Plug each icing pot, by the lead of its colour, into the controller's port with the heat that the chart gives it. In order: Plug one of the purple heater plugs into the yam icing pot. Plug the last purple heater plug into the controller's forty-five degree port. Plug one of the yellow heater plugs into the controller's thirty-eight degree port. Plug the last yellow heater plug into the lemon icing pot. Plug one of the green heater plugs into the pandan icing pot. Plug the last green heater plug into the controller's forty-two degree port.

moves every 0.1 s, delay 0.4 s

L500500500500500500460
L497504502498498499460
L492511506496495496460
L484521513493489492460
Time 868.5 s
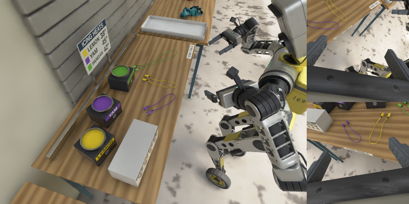C550 R584640464417548473475511596110e662668513 L562614362490556583593476527110e606638291

L476533520489482489468
L470541525486478487500
L468544526485475487500
L467544525486473488500e467477508
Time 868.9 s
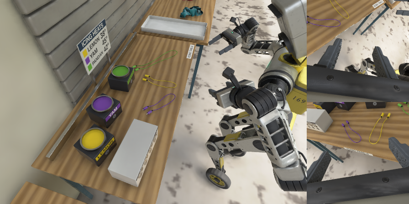C550 R584640464417548473475511596110e662668513 L559619365487561578589472536032e606636291

L467543525487472490500
L467543525488471492500
L467543526488470494500
L467543525489469496500
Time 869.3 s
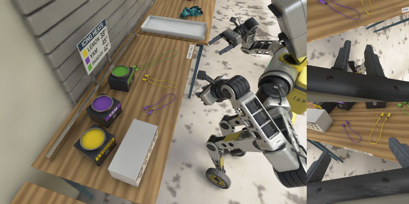C550 R584640464417548473475511596110e662668513 L545637375477579557564469570027e597625293

L466542525489468497500
L467542525490468499500
L467542526490468501500e454537560
L468541525490468503500
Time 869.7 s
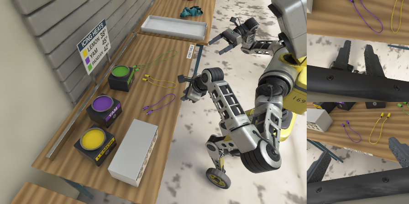C550 R584640464417548473475511596110e662668513 L531656386467590529524479595027e571626305

L468539525490469505500
L469540525491470507500
L470538524491471508500e486514557
L476531519492476508500e490502548
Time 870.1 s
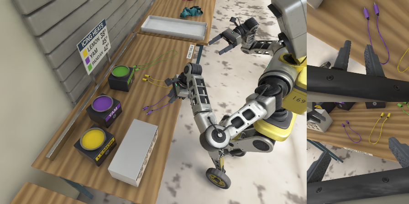C550 R584640464417548473475511596110e662668513 L515676398461592494473494596027e551642329

L483520513495483507500e494496533
L490510507498491505500e497497519
L495503503e498496508
L499500501500499501500e499498503
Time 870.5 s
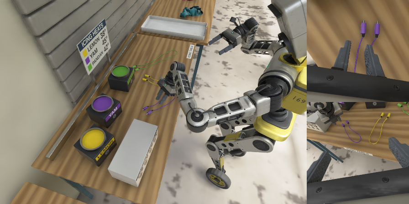C550 R584640464417548473475511596110e662668513 L504690406460586470441501581027e544648353

hold
L500500500
L497504498
L493509494
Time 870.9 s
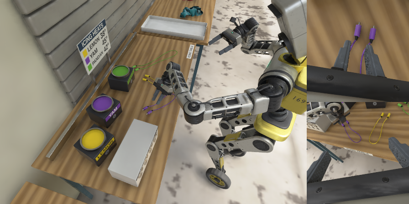C550 R584640464417548473475511596110e662668513 L502693408459584464434500576027e543647358

L488516489500500499500
L484523484
L485524485
L489518490
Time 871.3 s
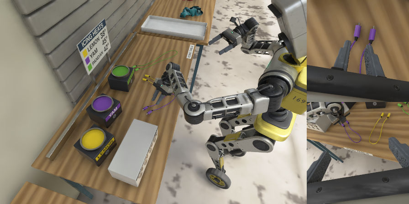C550 R584640464417548473475511596110e662668513 L500694407458584464434500576027e543648357

L493513494
L496511497
L498510498
L499509499
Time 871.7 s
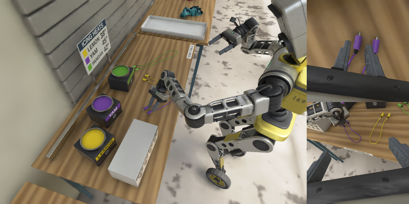C550 R584640464417548473475511596110e662668513 L495703401459584464434500575027e544650355

L499506499
hold
hold
L499501500
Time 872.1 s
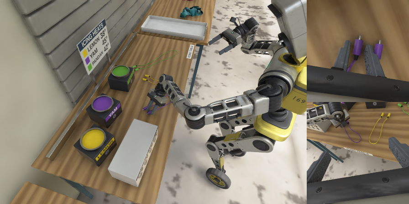C550 R584640464417548473475511596110e662668513 L493708400459584464434500576027e544652354

L499500500500500500473
L499499500
hold
hold
L500498500
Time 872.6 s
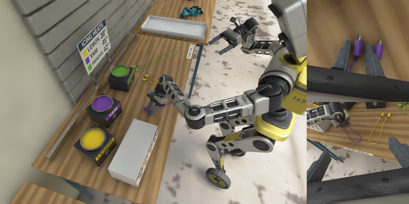C550 R584640464417548473475511596110e662668513 L493708400459584464435500576014e544652354

L500493500
L498486499500501500500
L492479495501507498500
L485475491501515496500
L475478487502524495500
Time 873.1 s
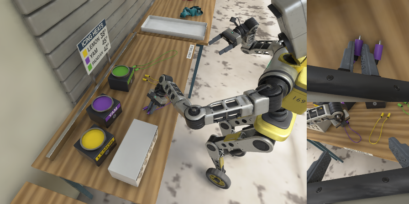C550 R584640464417548473475511596110e662668513 L493707400459584464434500576014e544651354

L469484484502531495500
L466487481502534497500
L466487481502535499500
L465486481502535501500
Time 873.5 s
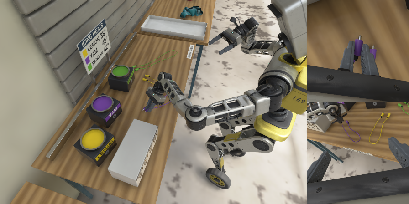C550 R584640464417548473475511596110e662668513 L488698398457586472447501585014e544646347

L466487481502535502500
L468487482501533504500
L471488484501530506500
L478491488501522506500
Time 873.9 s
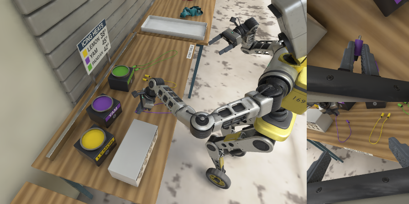C550 R584640464417548473475511596110e662668513 L474692389453588498495500600014e547642335

L486495492500514504500
L494498497500507502500
hold
L500500499
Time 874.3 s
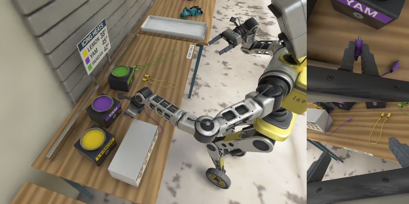C550 R584640464417548473475511596110e662668513 L461687382452585522540499592014e549640332

L500500500499500500500
L500500500
hold
L499501500
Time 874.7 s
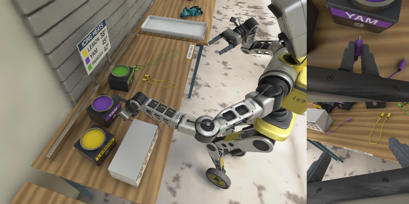C550 R584640464417548473475511596110e662668513 L458686380452584526548500588014e549641333

L496507502
L492514505500501499500
L488520507
L487522507
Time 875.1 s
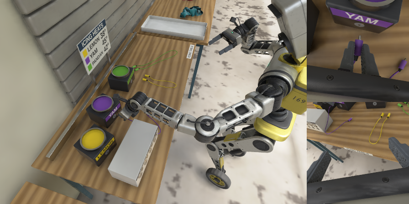C550 R584640464417548473475511596110e662668513 L458686380452584526548500588014e548641333

L490519505
L494514503
L496511502
L496510502
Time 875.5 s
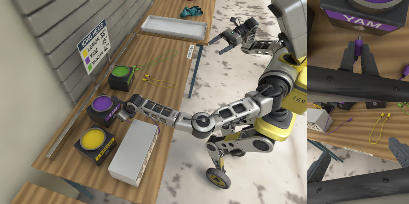C550 R584640464417548473475511596110e662668513 L454694383454585526549500587014e546644341

L498506501
hold
hold
L500500500
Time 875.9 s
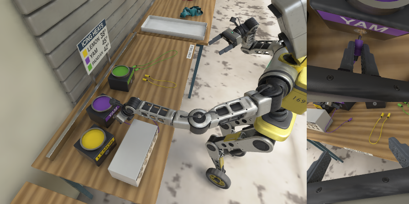C550 R584640464417548473475511596110e662668513 L451699384453585526549500587014e545646346

hold
L498500501
L496500502
L495500503
L495500503
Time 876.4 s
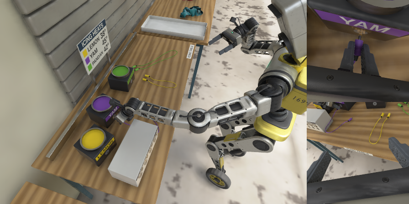C550 R584640464417548473475511596110e662668513 L451700384453584526549500587014e545646346

L495500503
L494500503
L494500504
L493500504
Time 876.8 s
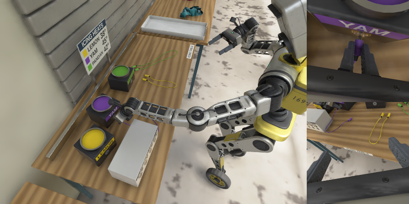C550 R584640464417548473475511596110e662668513 L450700385453585526549500587014e544646350

L491500505
L491500505
L499501500500500500500
L500501500501500502500
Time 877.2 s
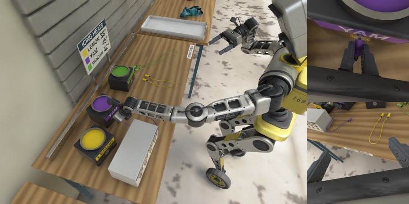C550 R584640464417548473475511596110e662668513 L448699385454585526549500587014e543646354

hold
L499500501
hold
hold
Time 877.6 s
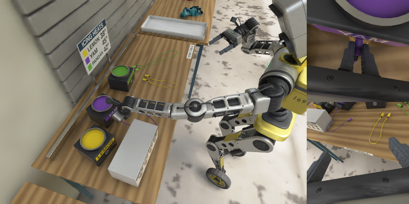C550 R584640464417548473475511596110e662668513 L448700386455585526549499587014e543645355

L500500501
L500500500500500501500
hold
hold
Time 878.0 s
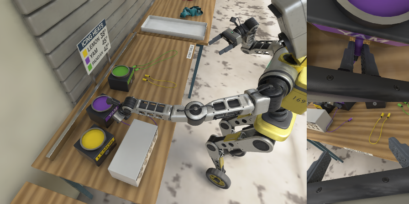C550 R584640464417548473475511596110e662668513 L448700386454585526549500587014e543646355

hold
L500500500500500500514
L500500500500500500513
hold
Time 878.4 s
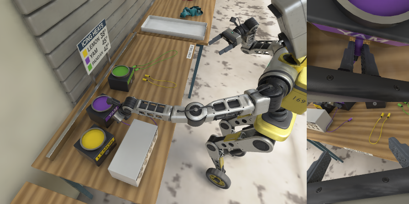C550 R584640464417548473475511596110e662668513 L448700386453584526549500587014e543646354

hold
L502496499
L504488498
L509475498501501500500
L515461502502503501500
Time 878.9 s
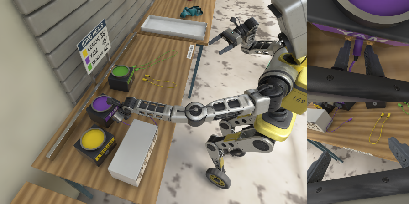C550 R584640464417548473475511596110e662668513 L448700386453584526549500587027e543646354

L522452506503505503500
L527450513504507504500
L533457519505508505500
L541470525505509505500
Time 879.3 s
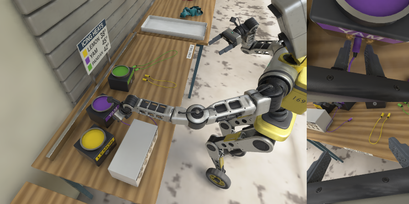C550 R584640464417548473475511596110e662668513 L450692385453584527550500587027e545642344

L546491527505510506500
L545512527505510506500
L540530523506509505500
L532541519506508505500
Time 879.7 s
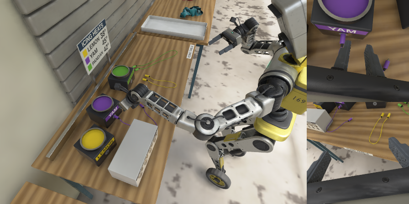C550 R584640464417548472475511596110e662668513 L463673392450579537558499581027e550638329

L524539514504507505500
L516528510503505503500
L509516506502503502500
hold
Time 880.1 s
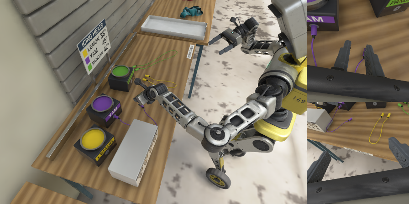C550 R584640464417548473475511596110e662668513 L481679402449571549569499573027e556639320

hold
L500500500
hold
L499504501
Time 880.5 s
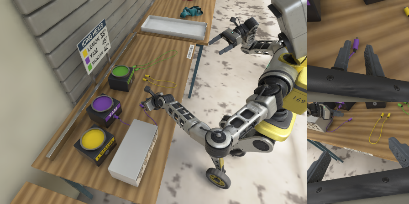C550 R584640464417548473475511596110e662668513 L487690406449567555573500568027e557641319

L496511503
L493520507
L490529511499500499500
L490530512
L492524509
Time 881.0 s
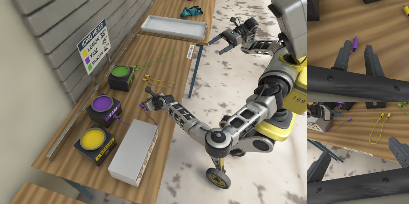C550 R584640464417548473475511596110e662668513 L486691407449566555573500568027e556642320

L494517506e495506511
L496512505
L497507503
L499504501
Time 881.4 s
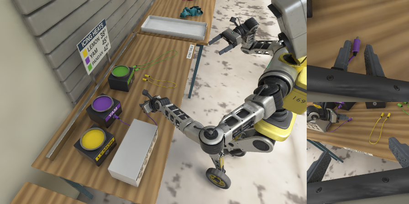C550 R584640464417548473475511596110e662668513 L482703411450568554573500568027e553648327

L500501500
hold
hold
L500500500500500500473
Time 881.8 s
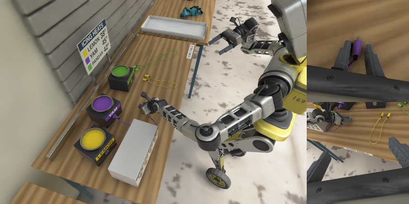C550 R584640464417548473475511596110e662668513 L481707413450567554573500568027e552649329

hold
hold
hold
L500496500
L500488500
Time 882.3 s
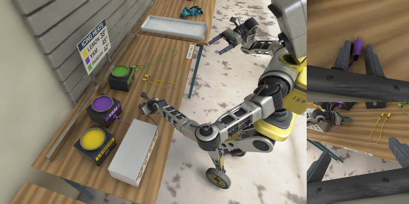C550 R584640464417548473475511596110e662668513 L481707413450567554573500568014e552649329

L502476496
L505463489500498500500
L510456480500495499500
L514455474500493499500
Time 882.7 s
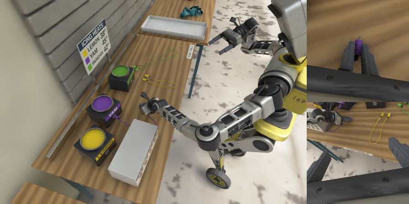C550 R584640464417548473475511596110e662668513 L481705413450567554573500568014e552648329

L516457469499493499500
L518459466499492499500
L520463463500492499500
L522471459500491500500
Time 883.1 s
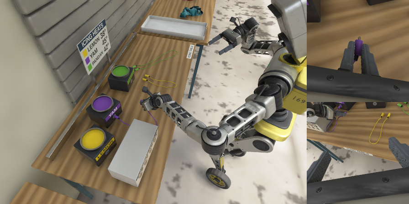C550 R584640464417548473475511596110e662668513 L485688405447568551569500573014e557640320

L525481454500491500500
L527491452500492499500e544475471
L527501451500492499500
L526509451500492500500
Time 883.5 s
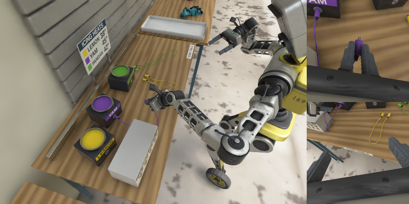C550 R584640464417548472475511596110e662668513 L494672389441568543559500581014e568629307

L526517452500492500500
L525524455500492500500
L523529459500492500500
L520531462500492500500
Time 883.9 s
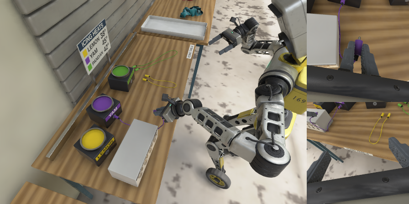C550 R584640464417548473475511596110e662668513 L506671368436568536549500587014e588619296

L516527469500494500500
L512519479500496500500
L507511489500497500500
L502504496
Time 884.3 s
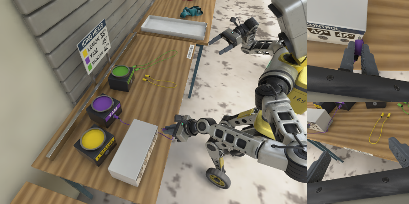C550 R584640464417548473475511596110e662668513 L516683350432567528538500593014e604616292

L500501499
hold
hold
L496506502
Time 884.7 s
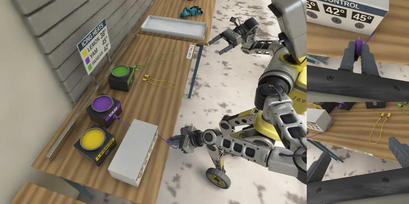C550 R584640464417548473475511596110e662668513 L519688344430567525533500594014e609619291

L491512504
L485519506
L482524508499499499500
L483519508
L487511506
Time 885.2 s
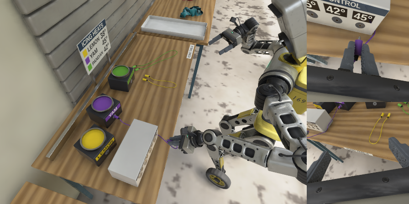C550 R584640464417548473475511596110e662668513 L518690344430567525534500594014e607621291

L490506504
L492503503
L495501501
hold
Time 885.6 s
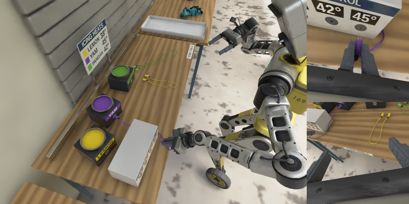C550 R584640464417548473475511596110e662668513 L511698348431568524533500594014e597628292

L500500500
hold
hold
L498500501
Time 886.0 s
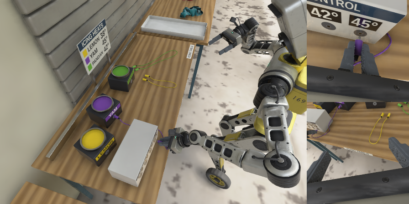C550 R584640464417548473475511596110e662668513 L508699348431568524533500594014e594629293

L496500502501500501500
L495500503
L495500502
L495500501
L494500502
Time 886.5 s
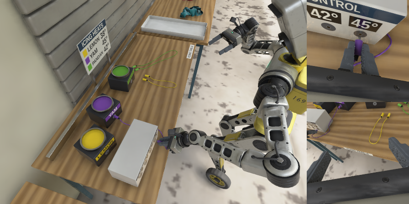C550 R584640464417548473475511596110e662668513 L507699349430568524533500594014e594629293

L493500503
L492500503
L491500503
L490500504
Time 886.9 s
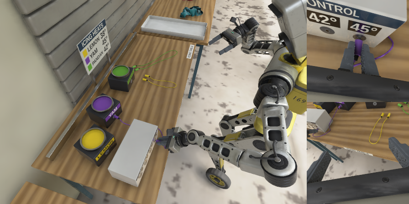C550 R584640464417548473475511596110e662668513 L506699349430568524533500595014e592629294

L491500503
L499500500
hold
L499501500500500500500
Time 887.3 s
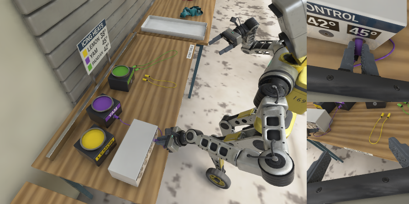C550 R584640464417548473475511596110e662668513 L505699350431568524533500595014e591629294

L499501501
hold
hold
L500500500
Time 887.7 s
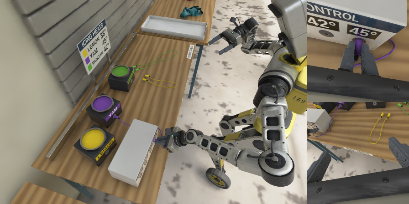C550 R584640464417548473475511596110e662668513 L505699350431568524533500594014e591629294

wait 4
L500500500500500501514
hold
hold
hold
L502496499
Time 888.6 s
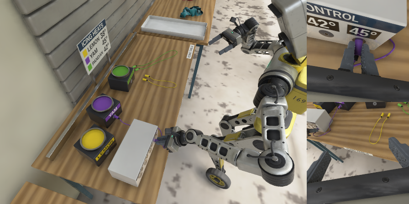C550 R584640464417548473475511596110e662668513 L505699350431568524533500594014e591629294

L505489499
L509480507
L515473521
L518474535
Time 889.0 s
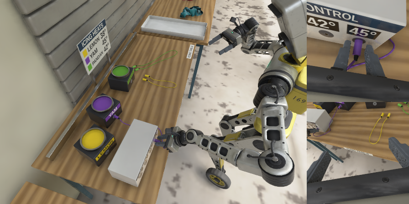C550 R584640464417548473475511596110e662668513 L505699350430567524533500594028e592629294

L518481547
L518487554
L518489555
L518488555
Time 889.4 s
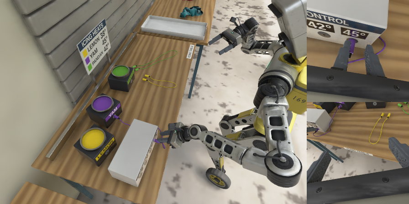C550 R584640464417548473475511596110e662668513 L510690355430567524533500595028e594628293

L517488555
L517489555
L518490555
L518489556
